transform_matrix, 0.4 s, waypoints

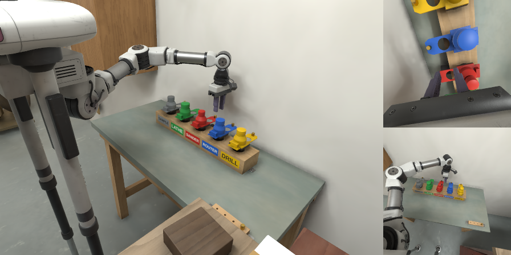R 783 -210 182, 0 0 -100, -99 11 0, 30. Base. Camera -78 -742 640, 68 54 -49, 64 -77 3
matrix: -0.112 -0.994 0.003 0.783 -0.994 0.112 -0.001 -0.210 0.001 -0.003 -1.000 0.182; gripper: 0.030
base: 0.000 0.000 0.000

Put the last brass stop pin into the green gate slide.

matrix: -0.112 -0.994 -0.001 0.675 -0.994 0.112 -0.002 -0.312 0.002 0.000 -1.000 0.192
